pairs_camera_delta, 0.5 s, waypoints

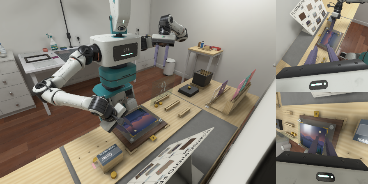R -55 191 726, 38 52 76, -64 74 -19, 30. L 124 -160 779, -16 99 -5, -97 -15 19, 40. Base. Camera 626, 3 -84 -53

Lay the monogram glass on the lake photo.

R: position x=+6 y=-11 z=+10 rotation rx=+0.1 ry=+0.0 rz=+0.0 | L: position x=+0 y=+0 z=+0 | base forward=+0 left=+0 turn_left=+0.0
